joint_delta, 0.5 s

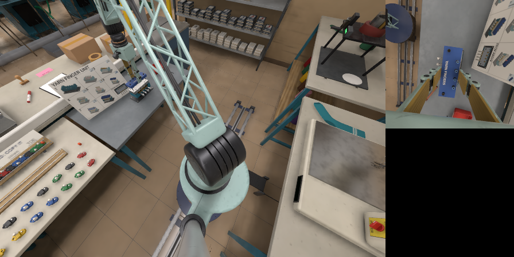R joints 24 49 90 0 42 -114, 812 -347 996, -2 1 -100, 100 0 -2, 55. Torso joints 240. Base. Camera 15 152 1653, 26 -44 -86, -86 -51 0

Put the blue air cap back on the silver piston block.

R501516491497479502490 B500500500
